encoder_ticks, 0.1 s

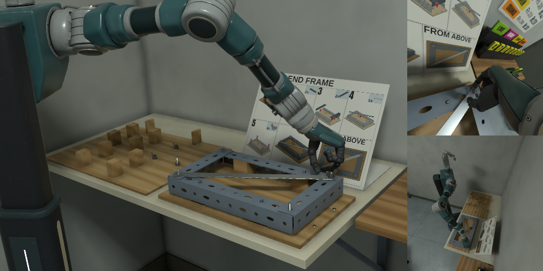R joints 66 117 -120 86 -137 21 -87, 115 -737 81, -1 0 -100, 25 -97 0, 17, tips 15 22 124, 16 65 125, 6 44 74, -10 41 66, -22 39 59. Torso joints 804. Base. Camera -1123 -644 633, 92 17 -34, 15 -99 -7
2803,3374,678,3032,487,2291,1062,17,15,22,124,16,65,125,6,44,74,-10,41,66,-22,39,59,804,0,0,2048

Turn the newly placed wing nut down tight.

2822,3415,652,3055,447,2279,1073,20,15,22,124,15,71,126,6,44,73,-10,41,66,-21,39,59,804,0,0,2048
